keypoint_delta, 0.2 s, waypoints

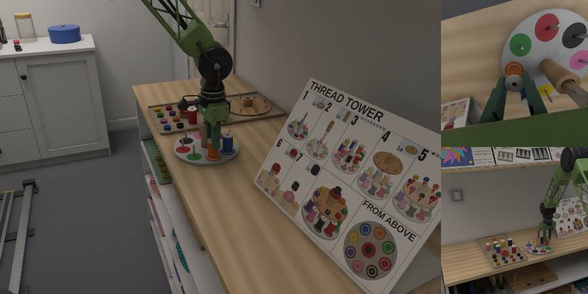R -21 498 913, 0 100 0, -39 0 92, 31. Base. Camera 1369, 0 48 88, 100 0 0

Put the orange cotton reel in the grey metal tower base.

R499501500489500528513500472 B500500500
